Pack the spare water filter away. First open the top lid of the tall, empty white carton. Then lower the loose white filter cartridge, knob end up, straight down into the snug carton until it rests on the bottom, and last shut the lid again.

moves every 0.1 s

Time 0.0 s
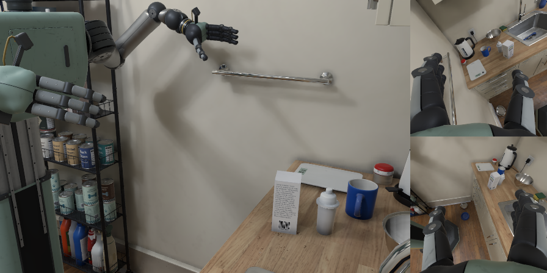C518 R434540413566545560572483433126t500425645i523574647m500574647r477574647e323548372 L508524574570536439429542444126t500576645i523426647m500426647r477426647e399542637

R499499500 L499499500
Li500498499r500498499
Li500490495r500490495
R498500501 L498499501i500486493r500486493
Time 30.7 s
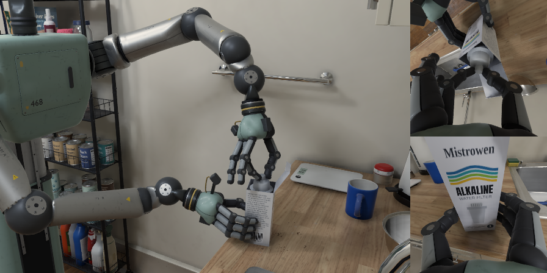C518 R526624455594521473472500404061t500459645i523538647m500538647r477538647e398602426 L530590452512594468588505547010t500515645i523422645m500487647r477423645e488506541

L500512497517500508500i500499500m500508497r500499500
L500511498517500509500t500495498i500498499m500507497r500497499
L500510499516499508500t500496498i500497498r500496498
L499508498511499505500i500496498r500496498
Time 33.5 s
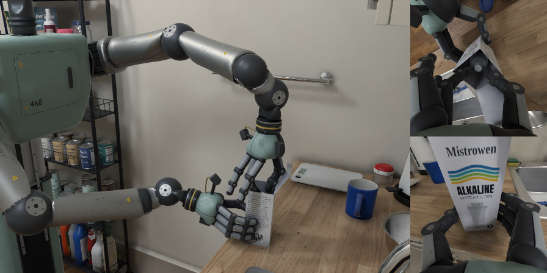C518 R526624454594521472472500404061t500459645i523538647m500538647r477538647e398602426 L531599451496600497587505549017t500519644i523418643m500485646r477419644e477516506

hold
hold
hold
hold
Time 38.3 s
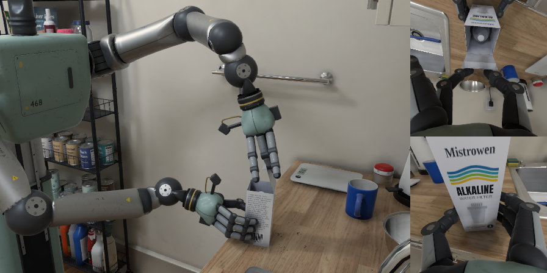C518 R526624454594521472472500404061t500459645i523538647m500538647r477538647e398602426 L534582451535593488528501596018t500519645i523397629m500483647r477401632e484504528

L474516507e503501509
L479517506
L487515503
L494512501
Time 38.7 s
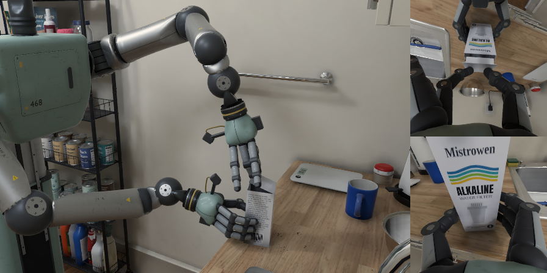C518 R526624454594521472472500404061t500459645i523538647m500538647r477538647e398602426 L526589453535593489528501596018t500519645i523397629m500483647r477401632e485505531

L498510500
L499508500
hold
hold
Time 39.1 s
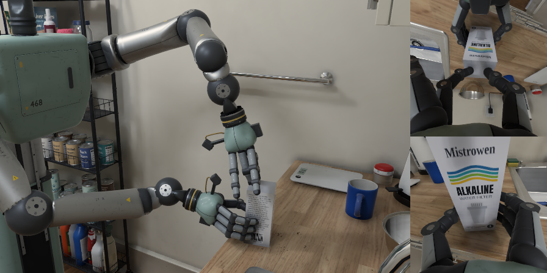C518 R526624454594521472472500404061t500459645i523538647m500538647r477538647e398602426 L526593453535593489528501596018t500519645i523397629m500483647r477401632e486507531

hold
hold
hold
hold
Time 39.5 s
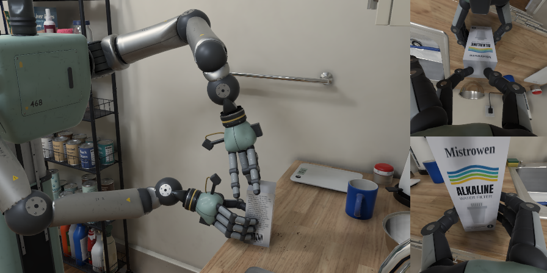C518 R526624454594521472472500404061t500459645i523538647m500538647r477538647e398602426 L526593453535593489528501596018t500519645i523397629m500483647r477401632e486507531

hold
hold
hold
hold
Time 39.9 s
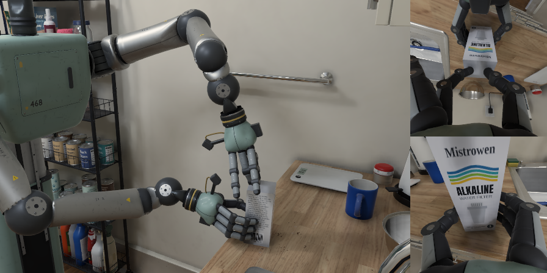C518 R526624454594521472472500404061t500459645i523538647m500538647r477538647e398602426 L526593453535593489528501596018t500519645i523397629m500483647r477401632e486507531

hold
hold
hold
hold
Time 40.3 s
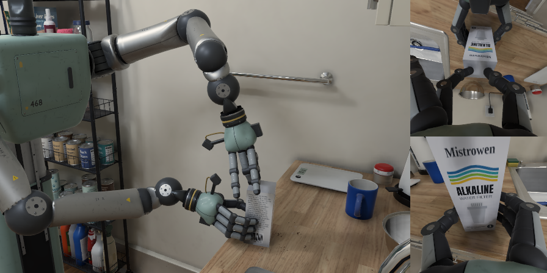C518 R526624454594521472472500404061t500459645i523538647m500538647r477538647e398602426 L526593453535593489528501596018t500519645i523397629m500483647r477401632e486507531

hold
hold
hold
hold
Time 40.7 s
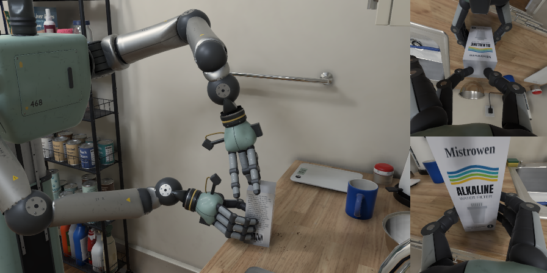C518 R526624454594521472472500404061t500459645i523538647m500538647r477538647e398602426 L526593453535593489528501596018t500519645i523397629m500483647r477401632e486507531

hold
hold
hold
hold
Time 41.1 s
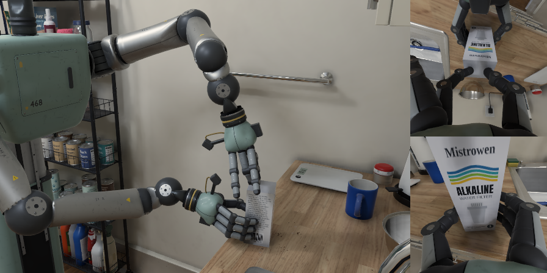C518 R526624454594521472472500404061t500459645i523538647m500538647r477538647e398602426 L526593453535593489528501596018t500519645i523397629m500483647r477401632e486507531

hold
hold
hold
hold
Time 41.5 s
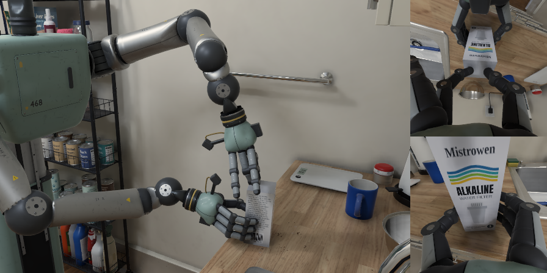C518 R526624454594521472472500404061t500459645i523538647m500538647r477538647e398602426 L526593453535593489528501596018t500519645i523397629m500483647r477401632e486507531

hold
hold
hold
hold
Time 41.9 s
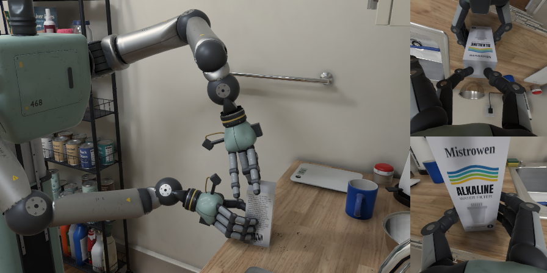C518 R526624454594521472472500404061t500459645i523538647m500538647r477538647e398602426 L526593453535593489528501596018t500519645i523397629m500483647r477401632e486507531

hold
hold
hold
hold
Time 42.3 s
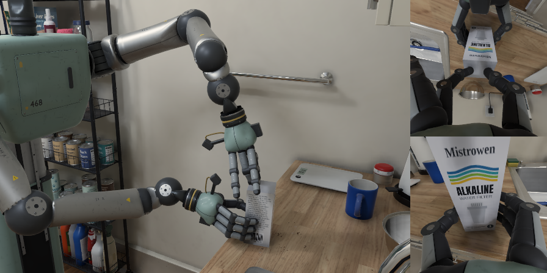C518 R526624454594521472472500404061t500459645i523538647m500538647r477538647e398602426 L526593453535593489528501596018t500519645i523397629m500483647r477401632e486507531

L498491500t500502500m500498500
R499498501 L497483501t500506500m500494500
R504496504 L496476501t500509500m500491500
R511494509 L495472501t500511500m500489500e494485500
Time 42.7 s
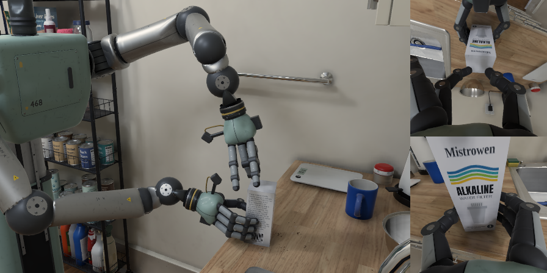C518 R527624455594521472472500404061t500459645i523538647m500538647r477538647e399602427 L525587453535593489528501596027t500523645i523397629m500479647r477401632e485504532

R518495515 L494470502t500512500m500488500e490477499
R523497519 L492470502t500513500m500488500e489477500
R525498520 L490471502t500513500m500488500e490479501
R525498519 L490472503t500513500m500488500e488478501
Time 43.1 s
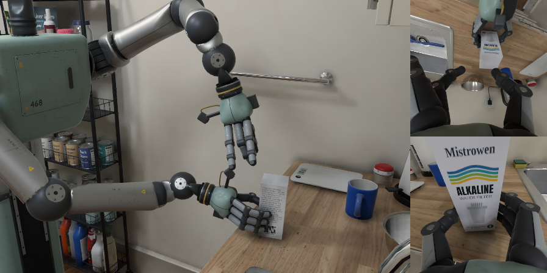C518 R537623462594521472472500404061t500459645i523538647m500538647r477538647e407598437 L522575454535593489528501596053t500536645i523397629m500465647r477401632e481494533

R520498516 L490472503t500510500m500491500e488479501
R513500511 L490476503t500507500m500494500
R509501508 L492481501
R506502506e509491511 L494487500
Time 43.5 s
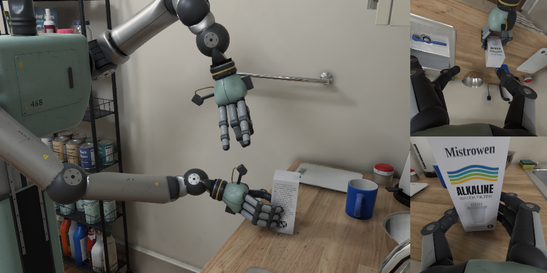C518 R544623468594521472472500404061t500459645i523538647m500538647r477538647e412594447 L519565456535593489528501596071t500545645i523397629m500457647r477401632e477487535

R503501503 L496493500
hold
hold
hold
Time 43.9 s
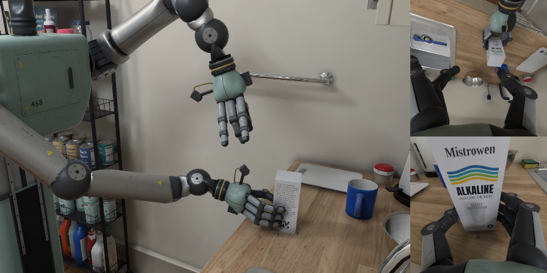C518 R546624469594521472472500404061t500459645i523538647m500538647r477538647e414592449 L519563456535593489528501596072t500545645i523397629m500456647r477401632e477486535

hold
hold
hold
hold
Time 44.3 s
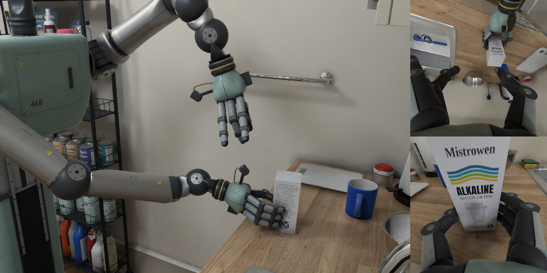C518 R545624469594521472472500404061t500459645i523538647m500538647r477538647e414593448 L518563456535593489528501596072t500546645i523397629m500456647r477401632e477486535

hold
hold
hold
hold
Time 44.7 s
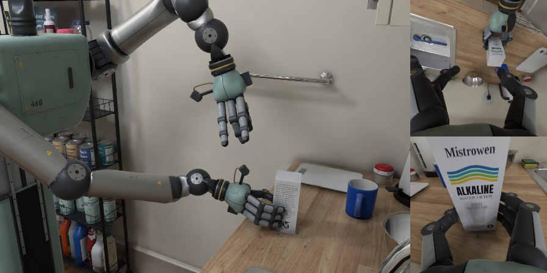C518 R545624469594521472472500404061t500459645i523538647m500538647r477538647e414593448 L518563456535593489528501596072t500546645i523397629m500456647r477401632e477486535

hold
hold
hold
hold
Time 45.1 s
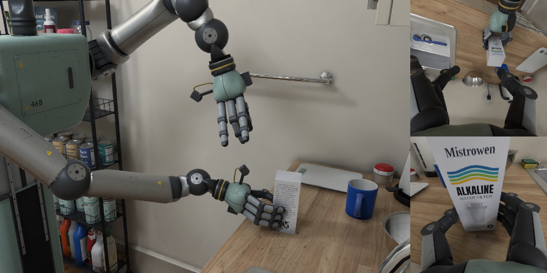C518 R545624469594521472472500404061t500459645i523538647m500538647r477538647e414593448 L519563456535593489528501596072t500546645i523397629m500456647r477401632e477486535

hold
hold
hold
hold
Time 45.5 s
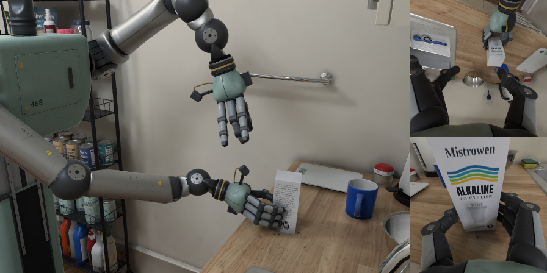C518 R545624469594521472472500404061t500459645i523538647m500538647r477538647e414593448 L518563456535593489528501596072t500546645i523397629m500456647r477401632e477486535

hold
hold
hold
hold
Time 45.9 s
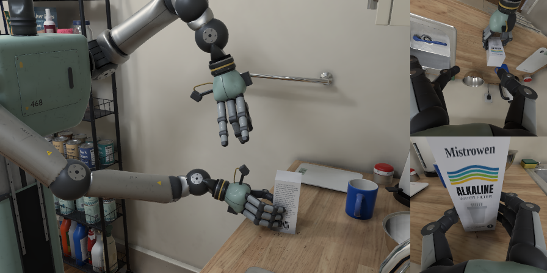C518 R545624469594521472472500404061t500459645i523538647m500538647r477538647e414593448 L518563456535593489528501596072t500546645i523397629m500456647r477401632e477486535

hold
hold
hold
hold
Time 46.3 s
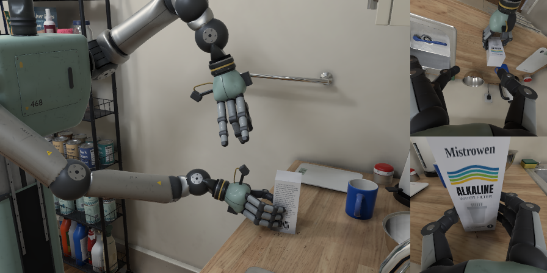C518 R545624469594521472472500404061t500459645i523538647m500538647r477538647e414593448 L519563456535593489528501596072t500546645i523397629m500456647r477401632e477486535

hold
hold
hold
Rt500504500
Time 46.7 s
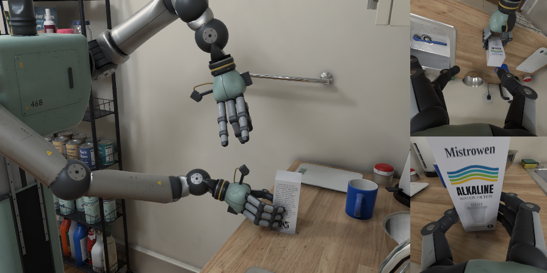C518 R545624469594521472472500404061t500459645i523538647m500538647r477538647e414593448 L518563456535593489528501596072t500546645i523397629m500456647r477401632e477486535

Rt500501500i500499500m500499500r500499500
Rt500499500i500501500m500501500r500501500
hold
Rt500499500i500502500m500502500r500501500
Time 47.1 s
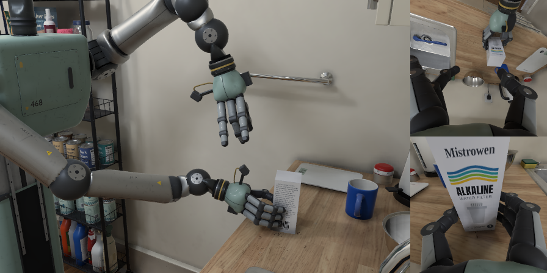C518 R545624469594521472472500404063t500457645i523539647m500539647r477539647e414593448 L518563456535593489528501596072t500546645i523397629m500456647r477401632e477486535

Rt500499500r500502500
Rt500497500i500504500m500504500r500504500
Rt500493500i500507500m500507500r500508500
Rt500491500i500510500m500510500r500510500
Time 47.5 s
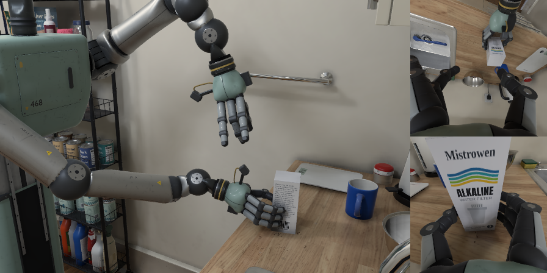C518 R545624469594521472472500404069t500455645i523542647m500542647r477542647e414593448 L518563456535593489528501596072t500546645i523397629m500456647r477401632e477486535

Rt500490500i500511500m500511500r500511500
hold
hold
hold
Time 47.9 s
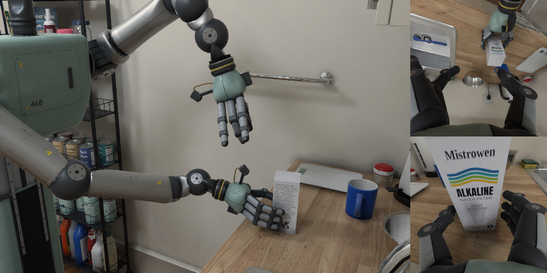C518 R545624469594521472472500404088t500446645i523552647m500552647r477552647e414593448 L518563456535593489528501596072t500546645i523397629m500456647r477401632e477486535

hold
hold
hold
R497499500
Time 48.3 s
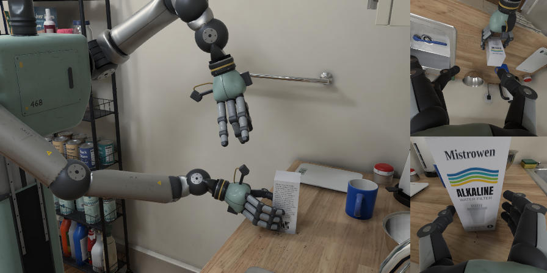C518 R545624469594521472472500404089t500446645i523553647m500553647r477553647e414593448 L518563456535593489528501596072t500546645i523397629m500456647r477401632e477486535

R488498502
R477496505
R468492508
R464489509e487511482
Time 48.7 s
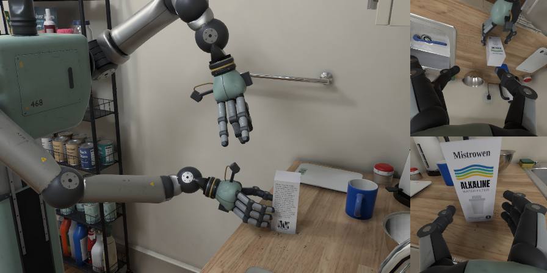C518 R537623471594521473472500404089t500446645i523553647m500553647r477553647e409597444 L519563456535593489528501596072t500546645i523397629m500456647r477401632e477486535

R464487509e489508483
R466486509e491506487
R473488507e494504492
R482491505e496502496
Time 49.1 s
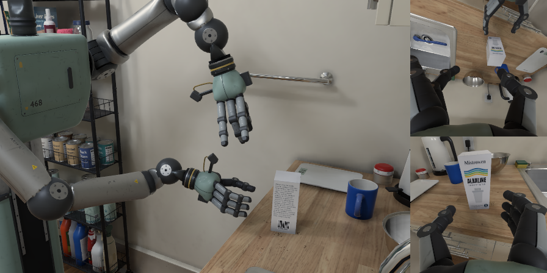C518 R523618475594521473472500404089t500446645i523553647m500553647r477553647e405600437 L518563456535593489528501596072t500546645i523397629m500456647r477401632e477486535

R490494503e499500499
hold
hold
hold
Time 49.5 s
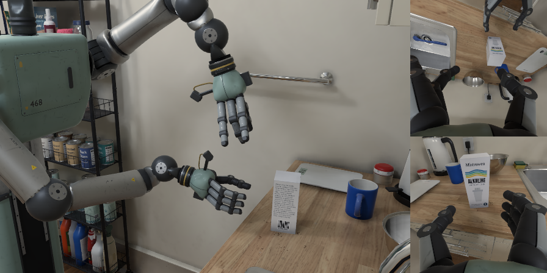C518 R521617475594521472472500404089t500446645i523553647m500553647r477553647e405600437 L518563456535593489528501596072t500546645i523397629m500456647r477401632e477486535

R499499500
hold
hold
hold
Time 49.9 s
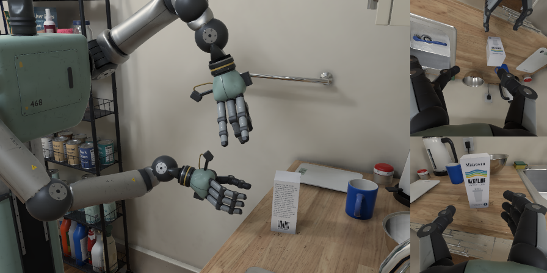C518 R521617475594521472472500404089t500446645i523553647m500553647r477553647e405600437 L518563456535593489528501596072t500546645i523397629m500456647r477401632e477486535

hold
hold
hold
hold
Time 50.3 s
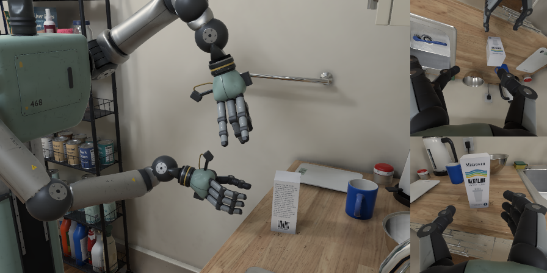C518 R521617475594521472472500404089t500446645i523553647m500553647r477553647e405600437 L518563456535593489528501596072t500546645i523397629m500456647r477401632e477486535

hold
hold
hold
hold
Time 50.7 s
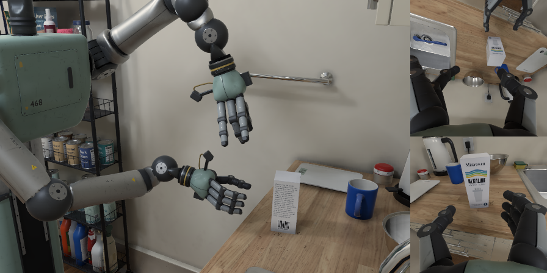C518 R521617475594521472472500404089t500446645i523553647m500553647r477553647e405600437 L518563456535593489528501596072t500546645i523397629m500456647r477401632e477486535

hold
hold
hold
hold
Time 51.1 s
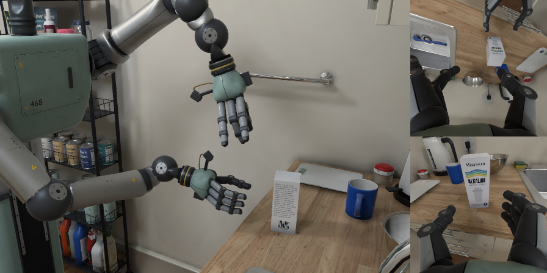C518 R521617475594521472472500404089t500446645i523553647m500553647r477553647e405600437 L518563456535593489528501596072t500546645i523397629m500456647r477401632e477486535

hold
hold
hold
hold
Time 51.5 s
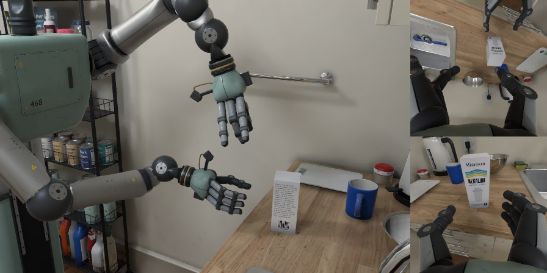C518 R521617475594521472472500404089t500446645i523553647m500553647r477553647e405600437 L518563456535593489528501596072t500546645i523397629m500456647r477401632e477486535

done
